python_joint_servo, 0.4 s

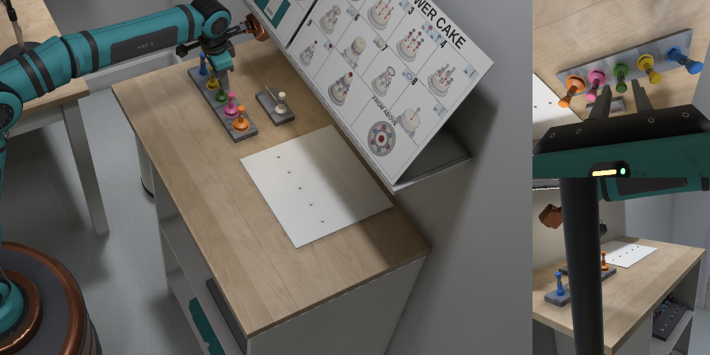R joints -8 14 85 -2 73 13, 822 101 92, 14 -1 -99, 8 100 0, 36. Camera 226 -1099 1415, 33 52 -79, 87 -48 4
arm.servo_j([-0.141, 0.239, 1.486, -0.030, 1.275, 0.224])
arm.gripper.move(0.036)

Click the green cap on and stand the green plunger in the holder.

arm.servo_j([-0.147, 0.196, 1.489, -0.030, 1.314, 0.229])
